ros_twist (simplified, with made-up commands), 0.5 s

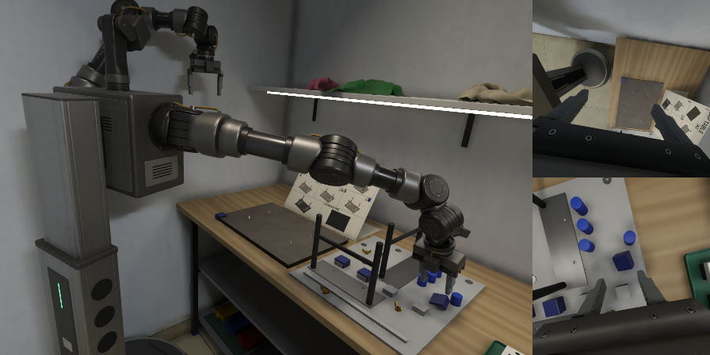R 330 -900 89, 30 -12 -95, -38 -93 0, 55. L 450 20 527, 0 0 -100, 90 -43 0, 110. Base. Camera -543 -849 573, 83 47 -29, 51 -86 6

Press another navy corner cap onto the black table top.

right_twist: {linear: {x: 0.016, y: -0.011, z: -0.033}, angular: {x: -0.03, y: -0.07, z: -0.03}}
right_gripper: {position: 0.055}
left_twist: {linear: {x: 0.000, y: 0.000, z: 0.000}, angular: {x: 0.00, y: 0.00, z: 0.00}}
left_gripper: {position: 0.110}
cmd_vel: {linear: {x: 0.000, y: 0.000}, angular: {z: 0.000}}
